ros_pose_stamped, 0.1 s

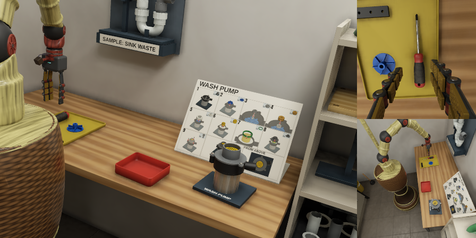R 600 266 122, 0 0 -100, 9 100 0, 54. Base. Camera -635 -738 666, 88 32 -36, 38 -92 11
pose: {position: {x: 0.6004, y: 0.2663, z: 0.1218}, orientation: {x: -0.044, y: -0.999, z: 0.001, w: 0.001}}
gripper: {position: 0.0543}
base: {forward: 0.0000, left: 0.0000, turn_left: 0.000}

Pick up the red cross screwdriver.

pose: {position: {x: 0.6006, y: 0.2665, z: 0.1217}, orientation: {x: -0.043, y: -0.999, z: 0.001, w: 0.002}}
